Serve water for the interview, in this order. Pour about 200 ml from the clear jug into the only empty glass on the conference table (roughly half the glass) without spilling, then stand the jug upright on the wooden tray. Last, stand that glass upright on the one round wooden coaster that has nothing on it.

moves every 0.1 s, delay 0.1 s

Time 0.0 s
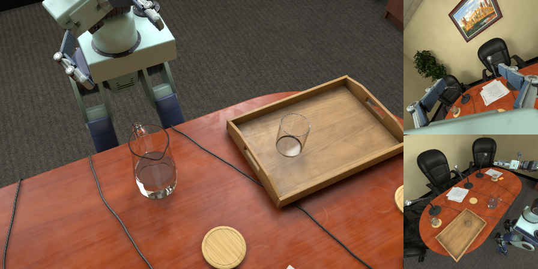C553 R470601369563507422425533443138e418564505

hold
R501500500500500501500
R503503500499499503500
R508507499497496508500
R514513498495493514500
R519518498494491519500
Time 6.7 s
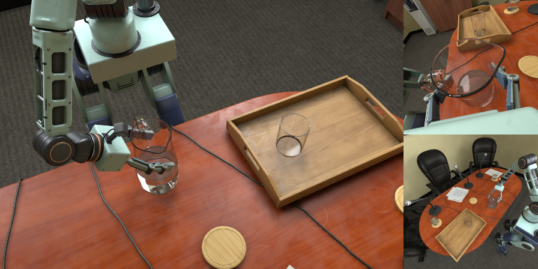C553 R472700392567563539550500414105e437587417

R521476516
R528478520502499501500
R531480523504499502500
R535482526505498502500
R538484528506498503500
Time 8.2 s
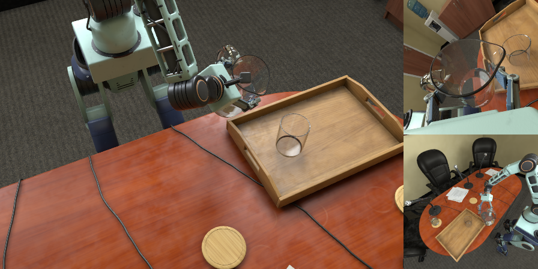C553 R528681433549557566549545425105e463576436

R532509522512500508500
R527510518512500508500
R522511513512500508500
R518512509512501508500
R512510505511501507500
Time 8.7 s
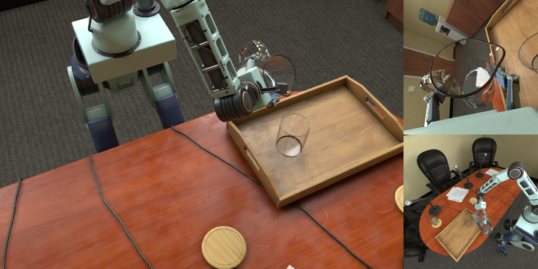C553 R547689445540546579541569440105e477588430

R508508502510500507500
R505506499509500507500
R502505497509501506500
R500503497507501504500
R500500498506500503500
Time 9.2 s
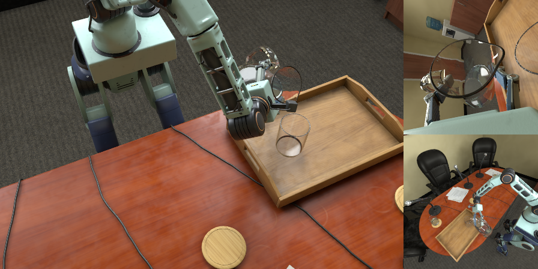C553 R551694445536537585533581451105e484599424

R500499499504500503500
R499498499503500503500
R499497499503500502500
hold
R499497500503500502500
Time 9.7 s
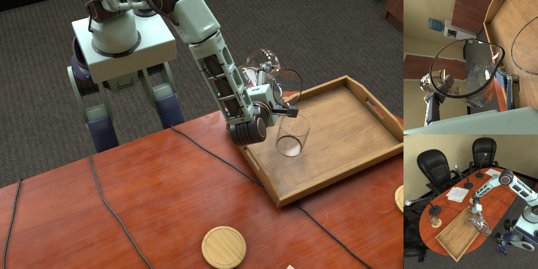C553 R551695445535536587532583453105e485603423

hold
hold
hold
hold
R498496500
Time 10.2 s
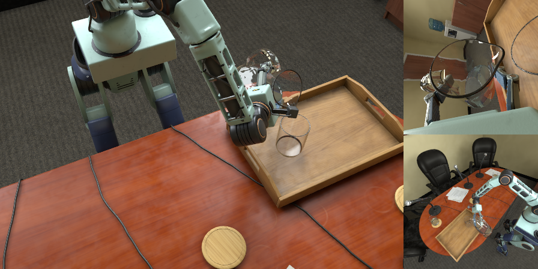C553 R551695445535535587531583454105e485603422

hold
hold
R499496500
hold
hold
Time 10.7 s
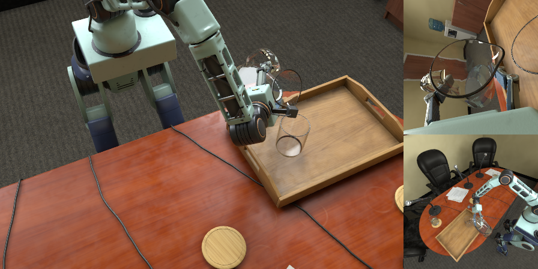C553 R551695445535535587531583454105e485603422

R499497499503501502500
R499497497505501503500
R500498496506501504500
R500498495506501505500
R500499496507501505500
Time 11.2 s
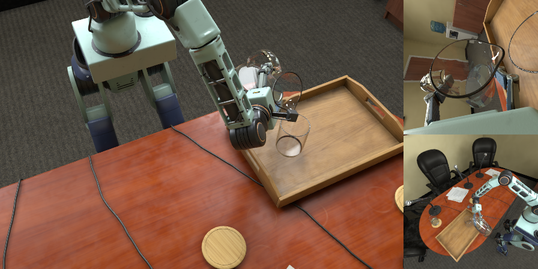C553 R551695444535533588529585456105e485605421

R500499496508501505500
R501499496508501505500
R501499497508500505500
R500498498509500505500
R500496499509501505500
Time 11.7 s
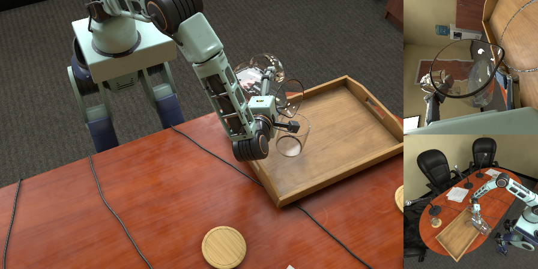C553 R552697441534525591521592467105e487611418

R500494499508501506500
R500493499508500506500
R500493499507500505500
R500492499507500504500
R500492499506500504500
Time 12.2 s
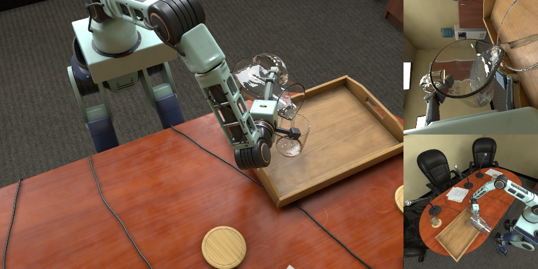C553 R553695441533518593514596477105e488616416

R500494499505500503500
R500495500504500502500
hold
hold
hold
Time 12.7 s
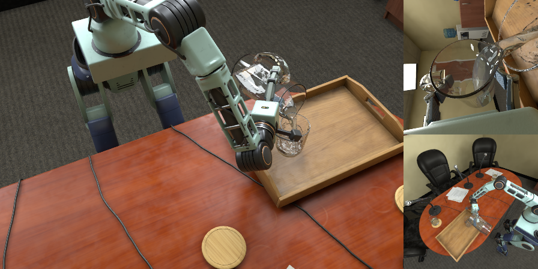C553 R553694440532514594512597481105e488618416

hold
hold
hold
R499498500
R498500501499500500500
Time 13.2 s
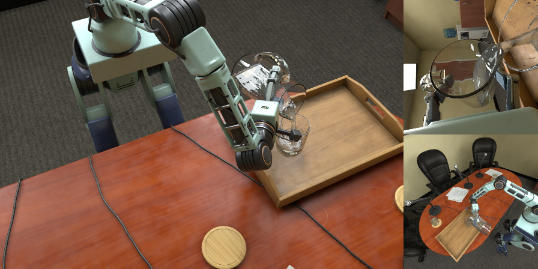C553 R553694440532514594512597481104e488618416

R497503502495500497500
R497503503492500495500
R497501503491499494500
R496495504491499494500
R496491505492500495500
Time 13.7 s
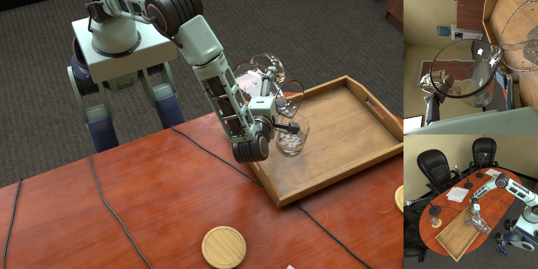C553 R552696442534526590522591465104e487612418

R496490504495500497500
R497491503497499498500
hold
hold
hold
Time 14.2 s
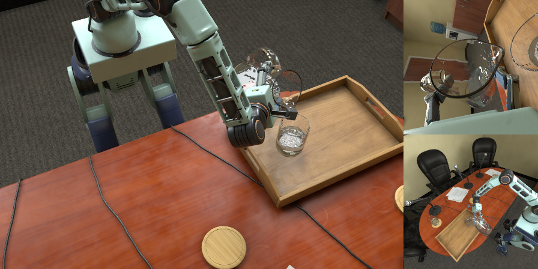C553 R551694443536533587529585456104e484603422

R499497500502500501500
hold
hold
hold
hold
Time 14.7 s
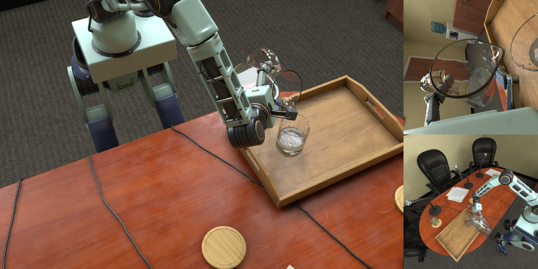C553 R551694443536533587529585456104e484603421

hold
hold
hold
hold
hold
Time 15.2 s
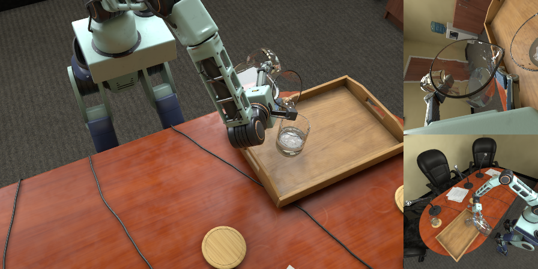C553 R551694443536533587529585456104e484603421

hold
hold
hold
hold
hold
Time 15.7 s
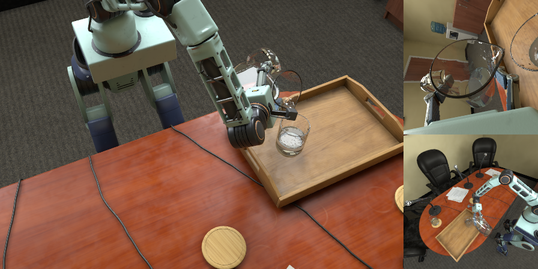C553 R551694443536533587529585456104e484603421

hold
hold
hold
R499495500501500501500
R499493500500500500500
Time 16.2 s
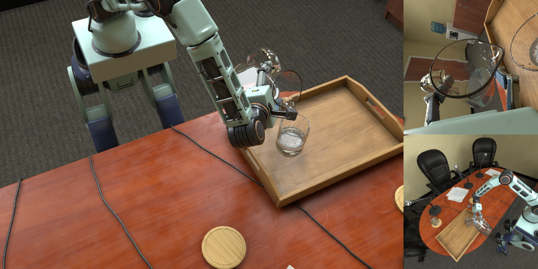C553 R551694443536533587529585456104e484603421

R498490501498500498500
R498488502496500497500
R500485502493500496500
R503483502492500495500
R508482502490501494500
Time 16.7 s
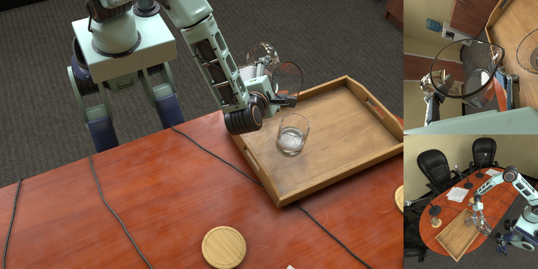C553 R551689444540541582535576445104e481596425

R514483501489501493500e494476522
R520485500488502493500
R526489499488503493500
R531493498488504493500
R535496497488505493500
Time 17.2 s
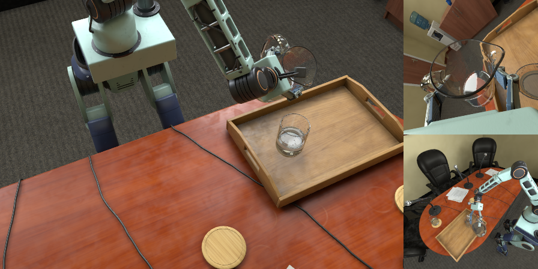C553 R560683445549552569542555428104e478584436

R538498496487505493500
R537500496487505494500
R538500496487505494500
R537500496488505494500
R538500495488506495500
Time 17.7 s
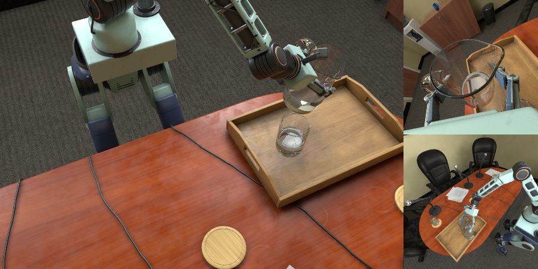C553 R583685443565561546540524412104e481582442

R539500496490506496500
R538502496492505497500
R536504495493505497500
R532507496496505498500
R527509497498504499500
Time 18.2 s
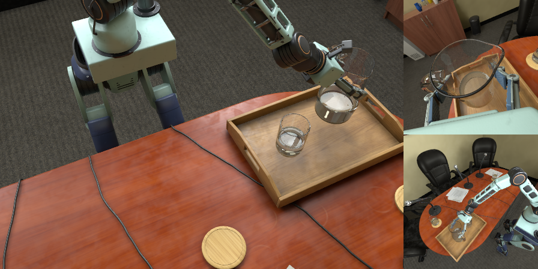C553 R603688442572562529533506406104e489587445

R520512497499503500500e515515500
R513512497e512514499
R506510498500501500500e508511497
R501508498e504507496
R499504498e503504497
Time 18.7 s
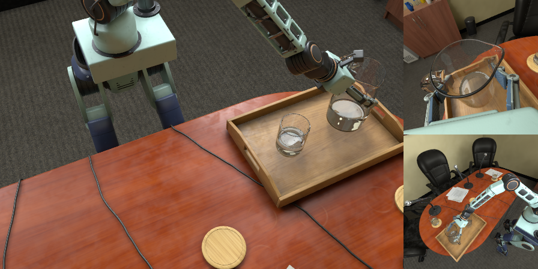C553 R613697441574562524528503404104e497595444

R499501499e501502499
Re500500500
R498497500e500499501
Re500498501
R498497500499500499500e499498501
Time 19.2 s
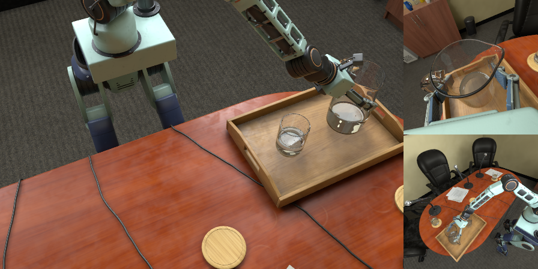C553 R614699441574562524528503404104e498597442

Re499498501
R497496500
hold
hold
R498498500500501500500
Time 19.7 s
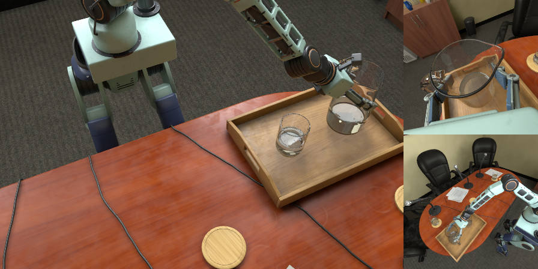C553 R613699441575562523528502404104e497597442

R498500500
R498502500500500500500
R498502501
R498501501
R498501501
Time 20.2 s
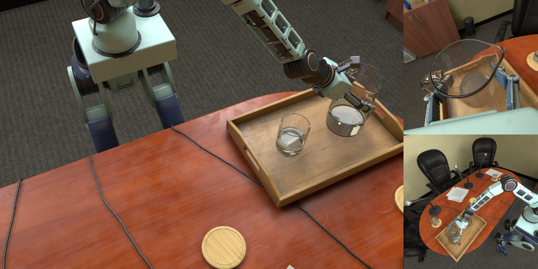C553 R613702440575562522528501404104e498598441

R498501500
R498503500
R498505500
R498496499
R497496499
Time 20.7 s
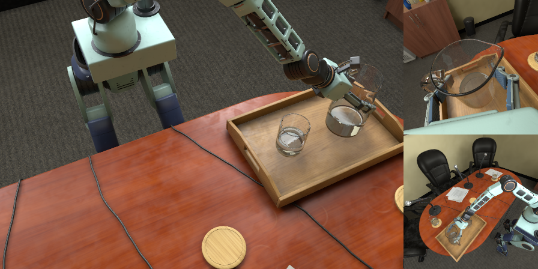C553 R614703441575562522528501404105e499599441

hold
hold
hold
hold
R499500501500500500514
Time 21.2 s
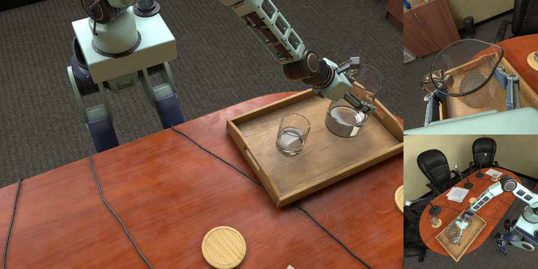C553 R614703441575562522528501404104e498599441

hold
R498501500
hold
hold
hold
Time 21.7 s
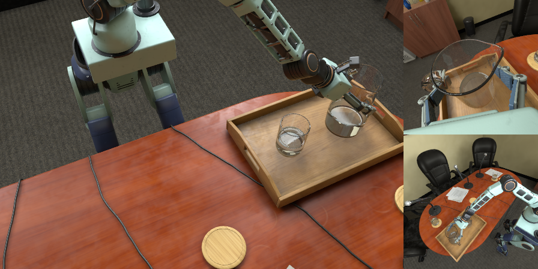C553 R613702441575562522528501404119e498599441

hold
hold
hold
hold
hold
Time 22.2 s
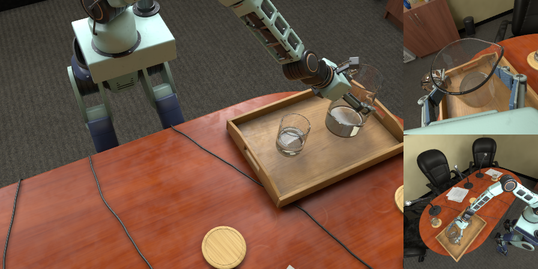C553 R613703441575562522528501404119e498599441

R500501500
R501501500
hold
hold
hold
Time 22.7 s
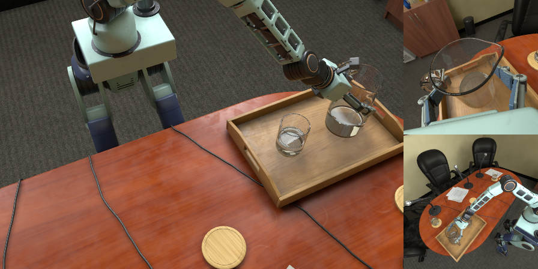C553 R613703441575562522528501404119e498599441

R497498499
R494495498500500500503
R489492496
R483489495500500500504
R474486492
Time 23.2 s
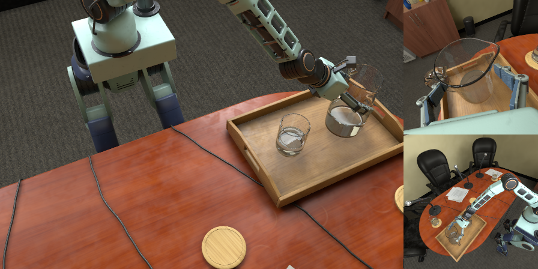C553 R610701439575562522527501404123e496597440

R466484490
R459487488500502500500
R455490487500504500500
R452494485500506501500
R451498483500509501500e475478508
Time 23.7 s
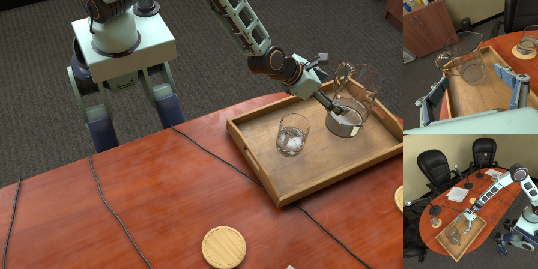C553 R592694434576562519524500403124e483585439

R451502483500511501500e479481511
R450504482500513502500e481483512
R451506482500513502500
R456508484500512501500
R463513486500510501500
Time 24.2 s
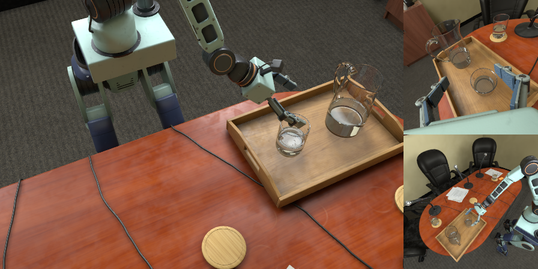C553 R562695423577563501500500400124e471575445

R471517489500508501500
R481519493500506501500
R489518496
R496514499500501501500
R499510499
